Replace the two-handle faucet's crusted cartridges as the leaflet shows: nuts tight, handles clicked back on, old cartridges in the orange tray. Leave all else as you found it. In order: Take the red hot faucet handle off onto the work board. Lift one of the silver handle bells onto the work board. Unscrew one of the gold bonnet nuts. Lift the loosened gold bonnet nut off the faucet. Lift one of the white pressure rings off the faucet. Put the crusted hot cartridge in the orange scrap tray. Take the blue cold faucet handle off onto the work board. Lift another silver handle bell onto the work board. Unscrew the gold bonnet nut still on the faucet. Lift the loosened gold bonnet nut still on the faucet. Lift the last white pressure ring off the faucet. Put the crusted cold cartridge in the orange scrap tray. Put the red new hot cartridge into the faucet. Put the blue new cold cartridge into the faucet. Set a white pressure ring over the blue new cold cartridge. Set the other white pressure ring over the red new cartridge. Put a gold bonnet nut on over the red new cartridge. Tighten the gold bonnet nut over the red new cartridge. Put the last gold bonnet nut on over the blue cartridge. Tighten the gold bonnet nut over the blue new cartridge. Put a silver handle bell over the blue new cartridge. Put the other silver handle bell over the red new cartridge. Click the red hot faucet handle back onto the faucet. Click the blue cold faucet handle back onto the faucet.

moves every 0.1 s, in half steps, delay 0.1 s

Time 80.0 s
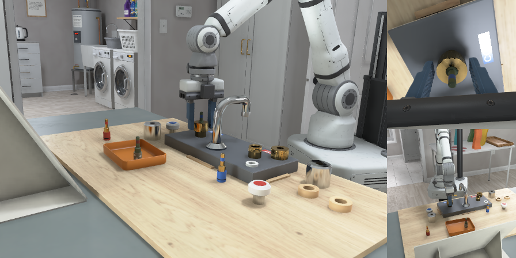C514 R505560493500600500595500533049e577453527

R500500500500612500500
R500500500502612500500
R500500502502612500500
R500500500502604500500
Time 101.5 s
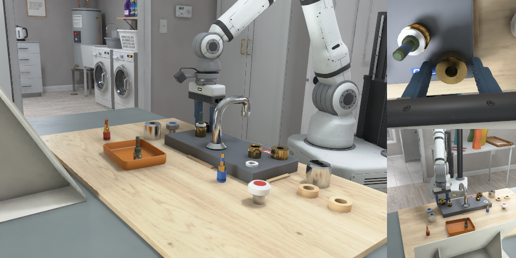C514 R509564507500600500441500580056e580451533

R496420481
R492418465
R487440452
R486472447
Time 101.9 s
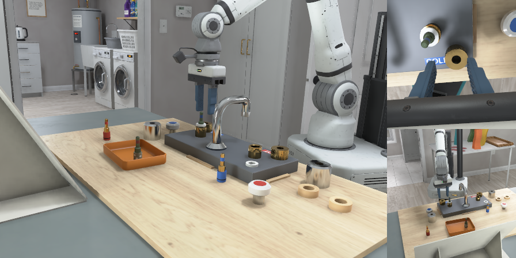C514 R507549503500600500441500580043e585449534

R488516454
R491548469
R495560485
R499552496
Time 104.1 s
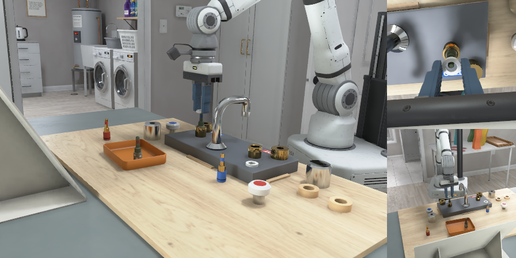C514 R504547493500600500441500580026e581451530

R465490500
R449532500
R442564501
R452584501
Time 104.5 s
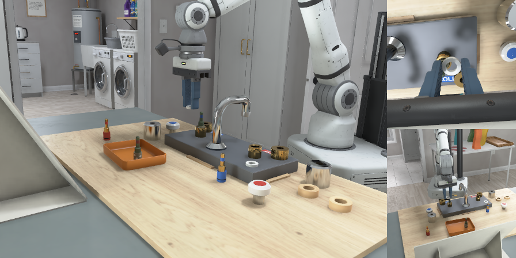C514 R496548493500600500441500581026e576453529

R469584501
R485566501
R496544501
R500520500
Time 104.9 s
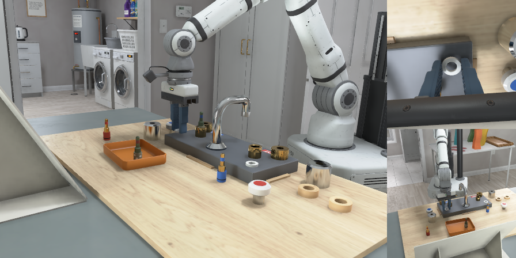C514 R490564494500600500441500580026e565459525

hold
hold
R500500500500500500517
hold
hold
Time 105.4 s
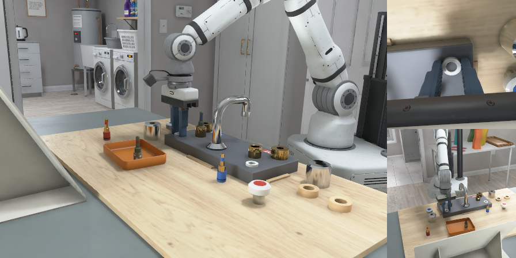C514 R490565494500600500441500580026e565460525

hold
R502496500
R502472499
R504444499500500500487
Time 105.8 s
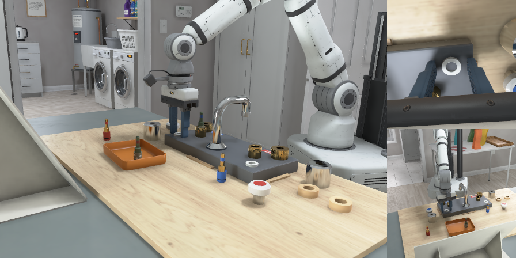C514 R490565494500600500441500580043e565460525

R512420501
R522414501
R537434499
R550464497
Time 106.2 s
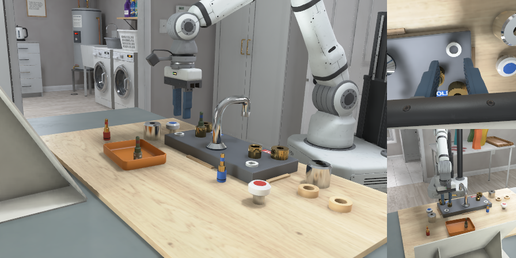C514 R493550493500600500441500580030e572455527

R553496500
R549520501
R531540499
R513544499
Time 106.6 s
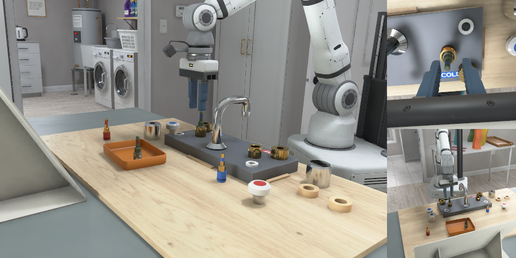C514 R503548493500600500441500580030e580451530

R502530500
hold
hold
R500498500500500500470
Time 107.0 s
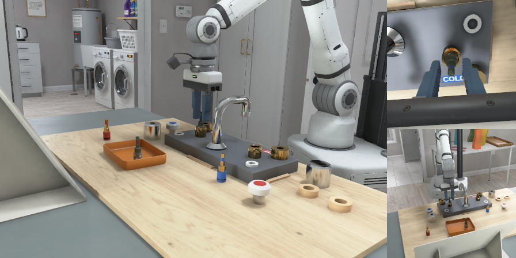C514 R505554493500600500441500580030e579452529

hold
R500500500
hold
hold
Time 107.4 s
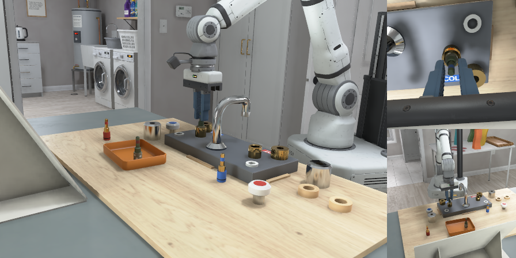C514 R505554493500600500441500580014e579451529

hold
hold
hold
R500474500
R497450497
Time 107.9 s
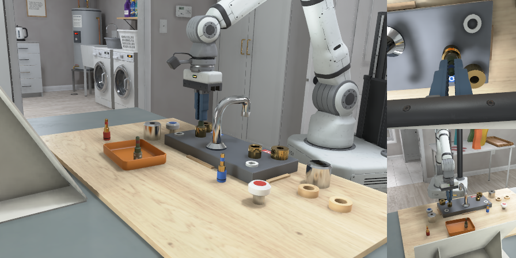C514 R505554493500600500441500580007e579452529

R486442490
R468450480
R444464468
R422480455
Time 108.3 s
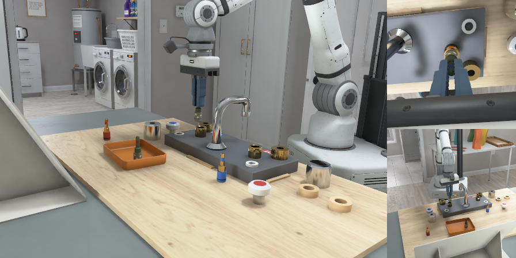C514 R501543491500600500441500581007e580451529

R412498448
R412508446
R414514449
R412520448
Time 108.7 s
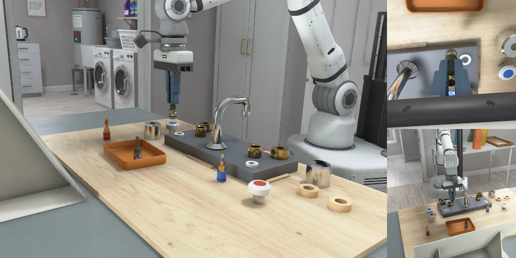C514 R484542481501600501441500581007e565461521

R414530449
R423536453
R442540466
R466540480
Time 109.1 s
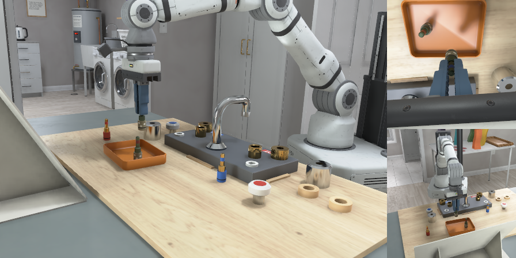C514 R466547470501600501441500581007e548477512

R485526492
hold
hold
hold
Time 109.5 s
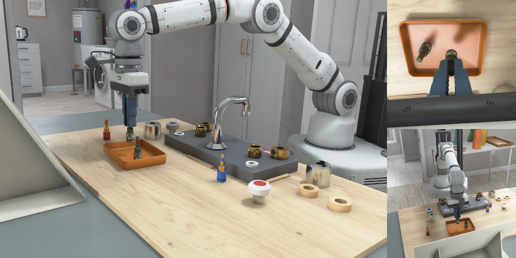C514 R461553468500600500441500581007e544484509

R500522498
R502542499
R502546499
R502532500
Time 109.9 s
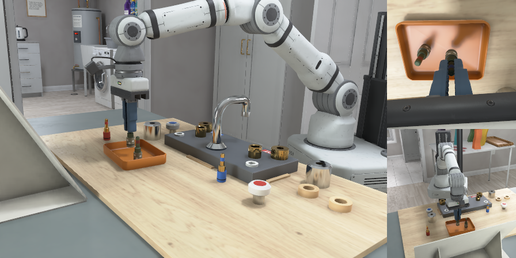C514 R461558467500600500441500581007e543484509

R500516500
hold
hold
hold
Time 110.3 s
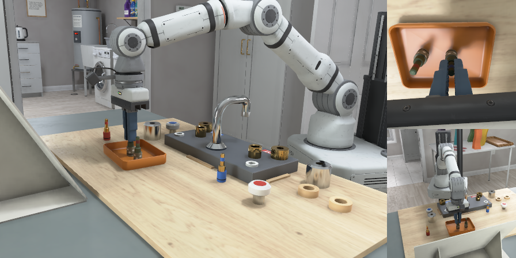C514 R461562467500600500441500581007e543485509

R502500500500500500523
hold
hold
hold
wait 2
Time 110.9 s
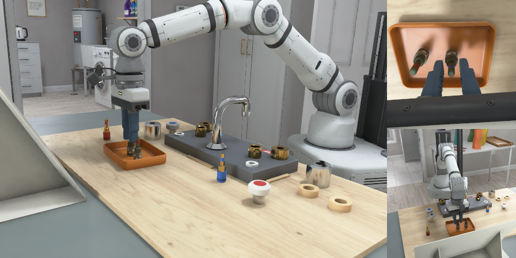C514 R462562467500600500441500581026e543485509

R498486501
R497460505
R488442518
R475438537
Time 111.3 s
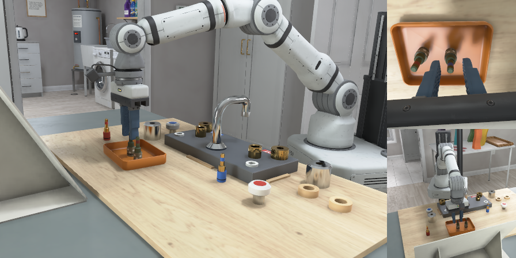C514 R461559468500600500441500581030e543484509

R462452557
R452468571
R446482580
R443494583
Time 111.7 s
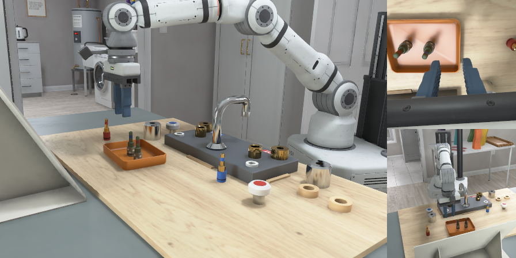C514 R454548479500600500441500581030e540486514

R444504581
R447516578
R456526564
R471532543
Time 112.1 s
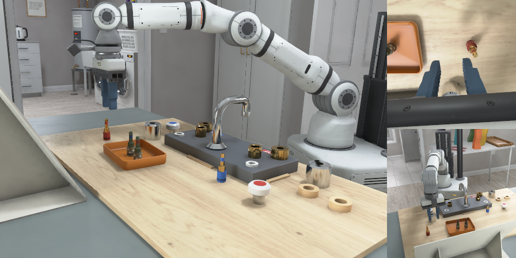C514 R442549496500600500441500581030e531495522

R485528519
R494514507500500502500
hold
hold
